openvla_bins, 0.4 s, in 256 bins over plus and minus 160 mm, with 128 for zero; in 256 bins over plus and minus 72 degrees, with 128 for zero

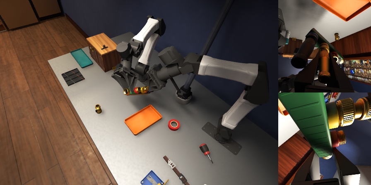R -46 -5 819, -8 91 -40, 70 -24 -67, 36. L 60 -19 824, -70 27 67, -46 55 -70, 24. Camera 807, 0 -66 -75

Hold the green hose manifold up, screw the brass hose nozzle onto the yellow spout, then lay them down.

128 128 128 128 128 128 87 130 125 132 136 126 121 126
